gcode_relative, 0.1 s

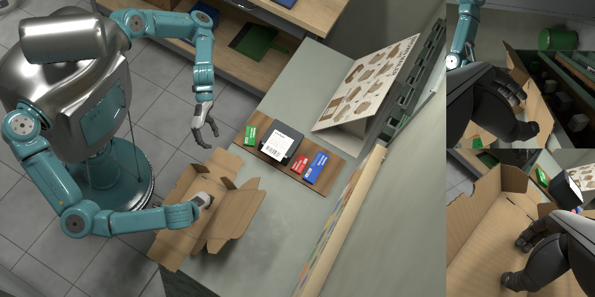R 587 -90 868, 5 -2 -100, 12 99 -1, 46, tips 15 17 124, 21 77 125, 4 77 125. L 489 142 908, 66 -7 -75, 4 100 -6, 40, tips 15 -20 124, 21 -74 126, 4 -75 126. Base. Camera 815 -506 2209, -19 43 -88, 85 52 8

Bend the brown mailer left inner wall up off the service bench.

T1 G91 G1 X0.0 Y0.0 Z0.0 A0.0 B0.0 C0.0 S47.1
T2 G91 G1 X-2.9 Y4.8 Z-10.9 A-0.4 B-3.8 C-0.5 S39.8
